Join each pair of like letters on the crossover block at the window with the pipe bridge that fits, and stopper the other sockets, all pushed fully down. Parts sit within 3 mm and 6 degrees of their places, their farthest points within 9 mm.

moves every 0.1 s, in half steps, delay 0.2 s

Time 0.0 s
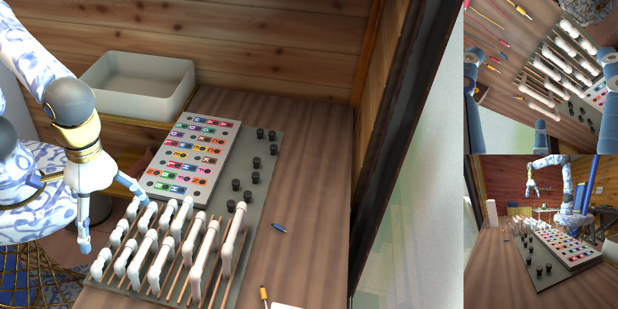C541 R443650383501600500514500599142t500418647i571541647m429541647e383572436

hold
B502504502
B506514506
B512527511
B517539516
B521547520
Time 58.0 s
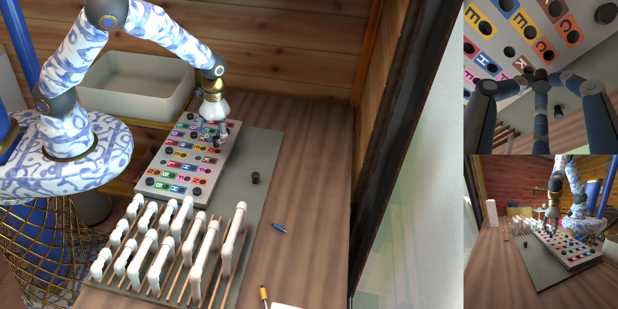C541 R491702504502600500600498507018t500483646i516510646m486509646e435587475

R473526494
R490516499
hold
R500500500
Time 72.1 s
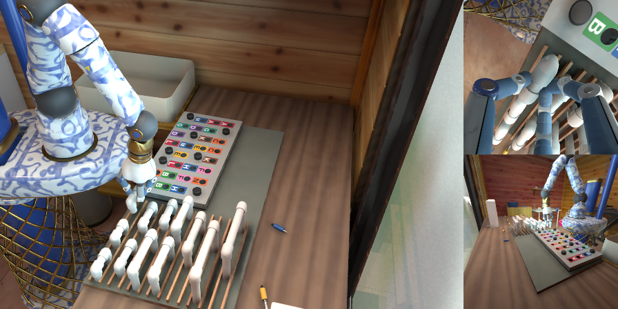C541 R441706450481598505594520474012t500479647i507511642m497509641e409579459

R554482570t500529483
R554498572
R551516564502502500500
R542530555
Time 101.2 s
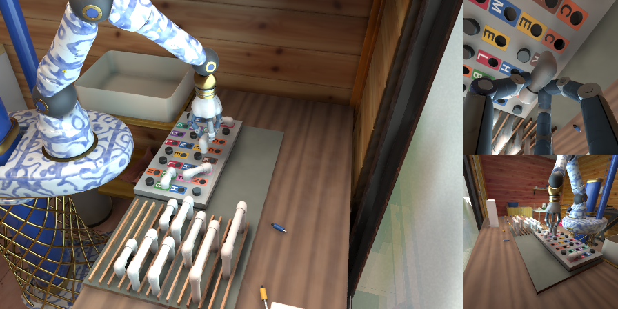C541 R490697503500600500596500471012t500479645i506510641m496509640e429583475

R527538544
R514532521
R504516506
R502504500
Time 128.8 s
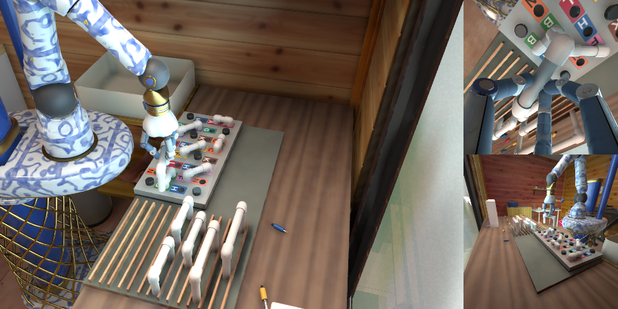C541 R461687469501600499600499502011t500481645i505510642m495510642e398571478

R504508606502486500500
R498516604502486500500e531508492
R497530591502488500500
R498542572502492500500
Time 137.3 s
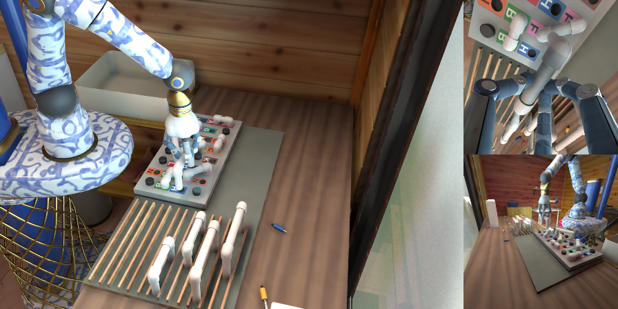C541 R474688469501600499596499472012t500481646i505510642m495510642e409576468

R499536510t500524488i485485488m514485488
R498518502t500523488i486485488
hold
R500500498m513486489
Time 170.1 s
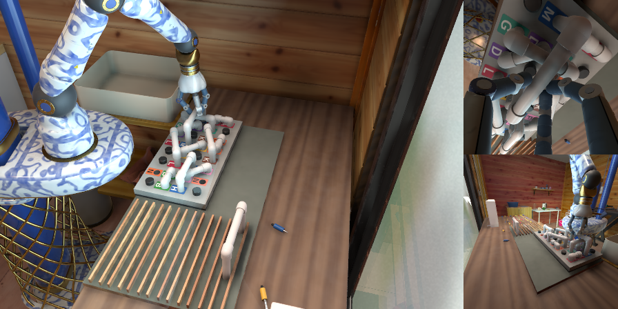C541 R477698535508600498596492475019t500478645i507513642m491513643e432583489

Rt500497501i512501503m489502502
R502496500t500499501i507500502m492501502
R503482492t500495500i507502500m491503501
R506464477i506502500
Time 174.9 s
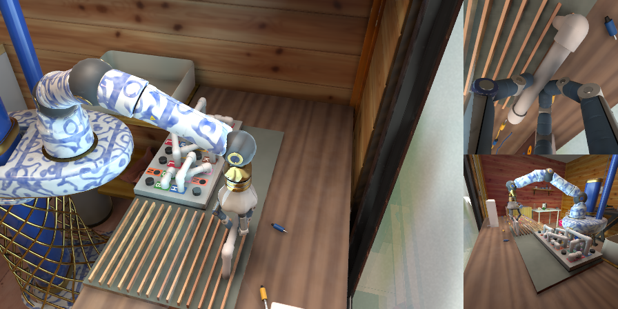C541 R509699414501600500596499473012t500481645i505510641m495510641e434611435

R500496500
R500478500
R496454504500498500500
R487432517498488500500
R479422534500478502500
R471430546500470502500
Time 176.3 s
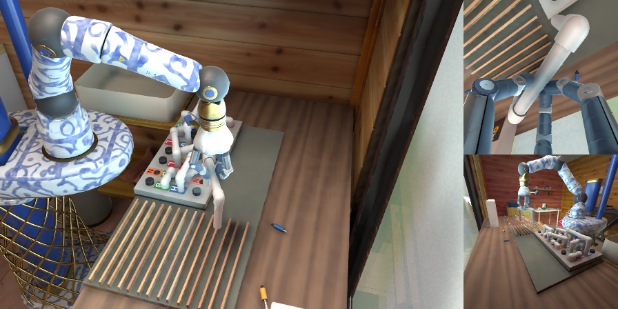C541 R494674437501600499597499525012t500482645i505510641m495510641e417589445

R464490555502464500500
R464492555502464502500
R464494555500464502500e473482518
R466496555500464502500
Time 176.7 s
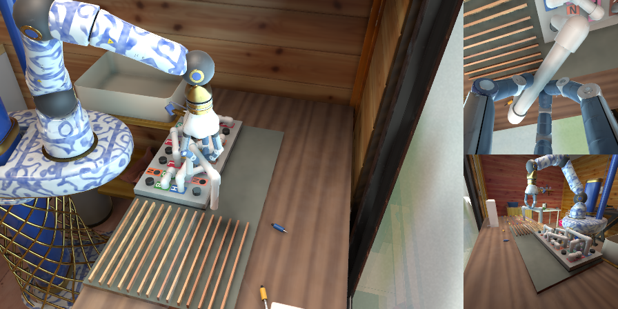C541 R487672449501600500586499551012t500482645i505510641m495510641e410582451

R464498553502464502500
R464502553502462500500
R466504555500462500500
R464508555500464502500
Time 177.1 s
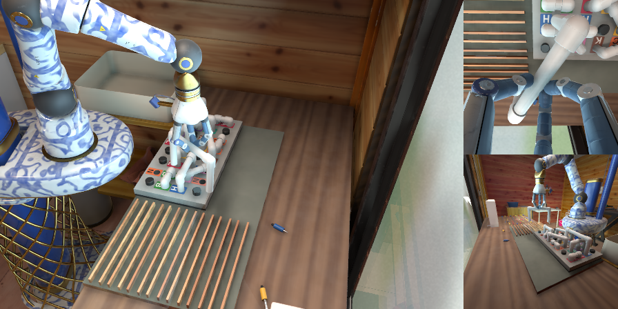C541 R479671461501600500568499573012t500482645i505510641m495510641e404578456

R466514553502464502500
R464524553502464500500
R466534553500466500500
R473552542500472502500
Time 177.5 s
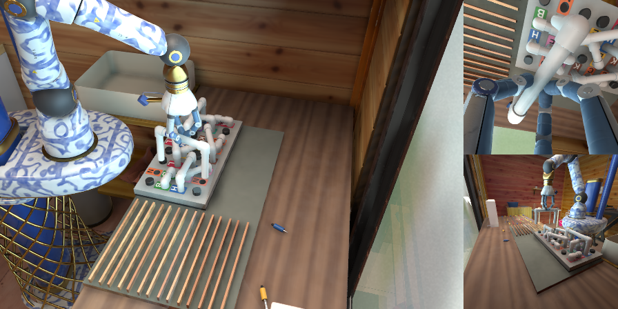C541 R471674473501600500545499589012t500482645i505510641m495510641e399575461

R484566527502482502500
R493558511502492500500
R498538504
R500518500
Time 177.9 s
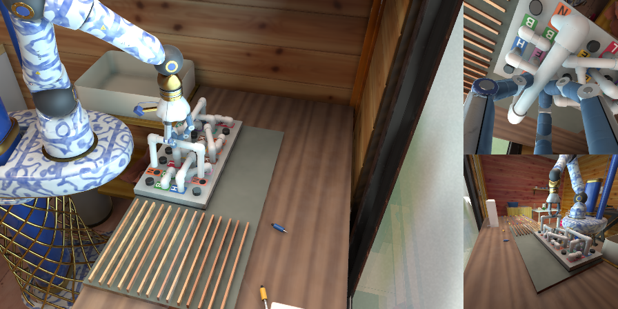C541 R466686481500600500529500596012t500482645i505510641m495510641e402576461

R500506500
hold
hold
R500500496506498498500
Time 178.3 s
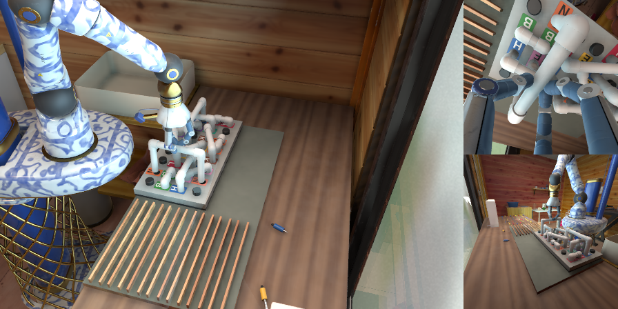C541 R466690481501600500529499596012t500482645i505510641m495510641e405577459

R500502494512498495500
R500506496510500495500
R500508498
R500512500
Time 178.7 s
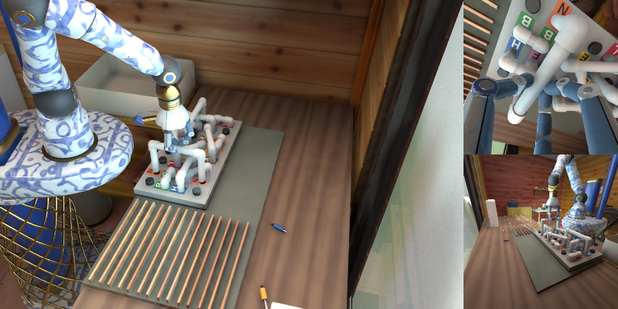C541 R466690480503600506528494596012t500482645i505510641m495510641e404578457

R500516500
R500520500
R500526500
R500532500
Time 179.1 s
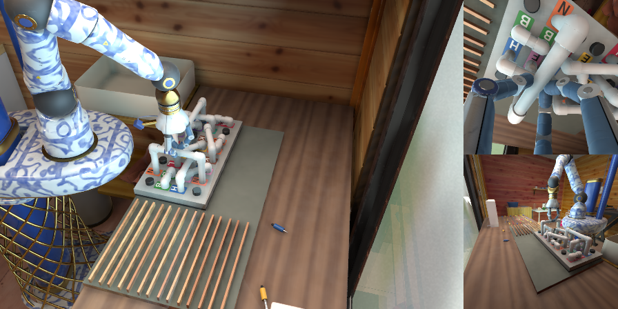C541 R466694480503600506528493596012t500482645i505511641m495510641e405579455

R500532500
R498522500
hold
hold
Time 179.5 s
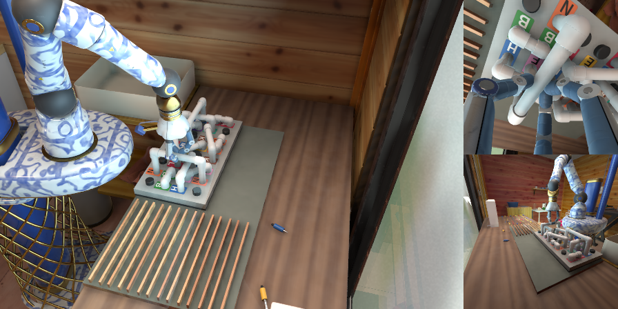C541 R466698480504600506528493596012t500482644i505511641m495511641e409580454

R500508500t500525485i479484482m521483481e501506492
R500502500t500511494i494493495m506492494e497504492
R498500500t500493501i513504504m487504503
Rt500486502i520508505m479508505
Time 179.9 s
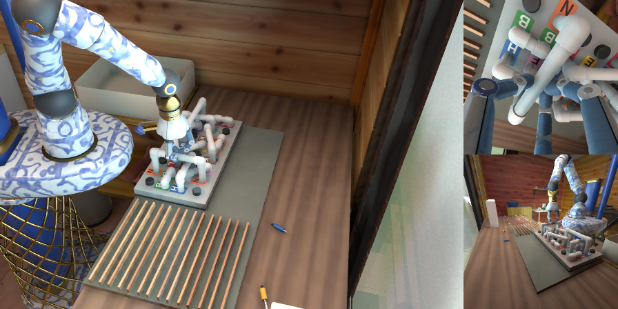C541 R466698480504600506528493596012t500483644i505511641m495511641e408581454

Rt500484503i520508506
Ri517503504m482503504
Rt500496500i508499501m492500501
Rt500501500m497498500
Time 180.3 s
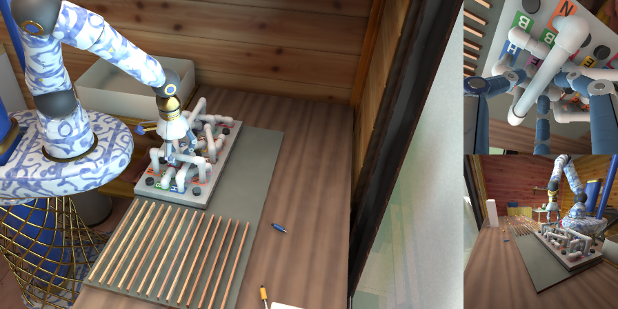C541 R466698480503600506528493596043t500469646i522518646m477518646e408581454

R500496498
R500480498
R500462502
R493440509
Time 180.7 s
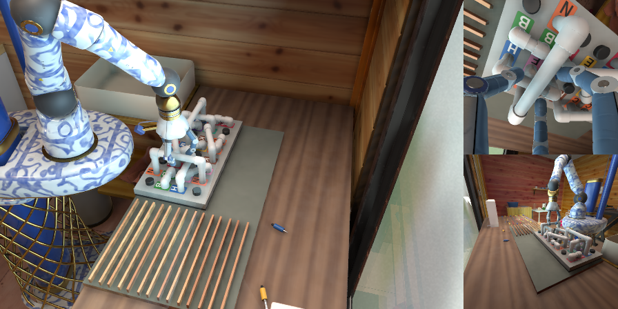C541 R466697480503600506528493596048t500468647i528516646m472516646e408581454

R483428517
R467434535e435474535
R452448550e435484521
R442462557
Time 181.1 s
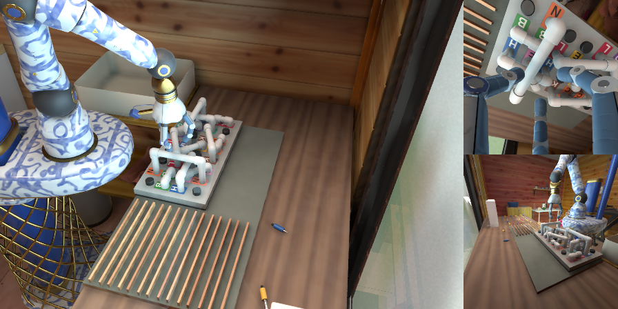C541 R464684483504600506528493596048t500468647i528516646m472516646e399576459

R438472559
R440482559
R446490554
R459494541
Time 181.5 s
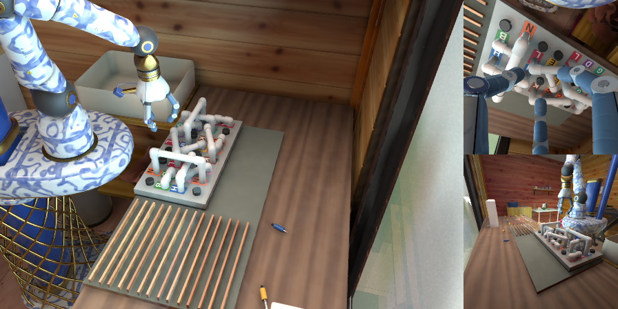C541 R451676496504600506528493596048t500468647i528516646m472516646e386574461

R474498526
R487500513
hold
hold
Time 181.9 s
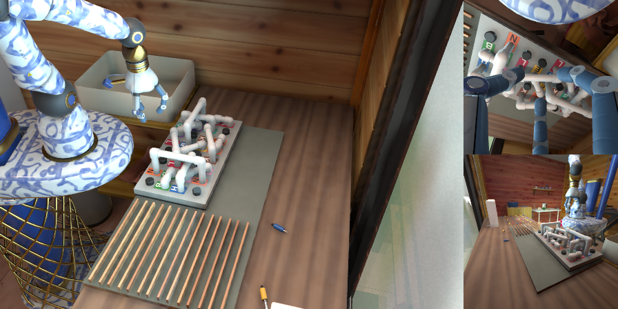C541 R444675504504600506528493596048t500468647i528516646m472516646e382576458

hold
hold
hold
hold
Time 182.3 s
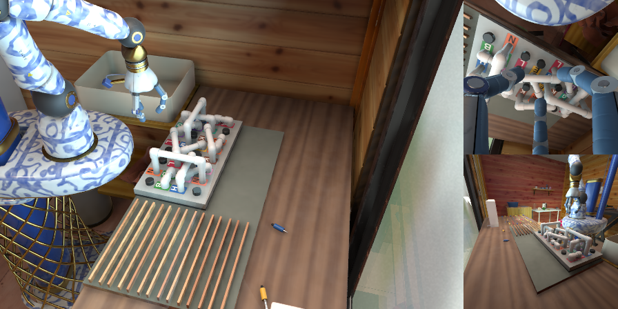C541 R443675504503600506528493596048t500468647i528516646m472516646e382576457

hold
hold
hold
hold
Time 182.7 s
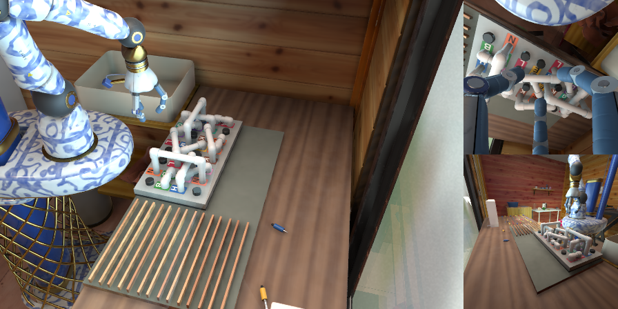C541 R443675504503600507528493596048t500468647i528516646m472516646e383576457

done
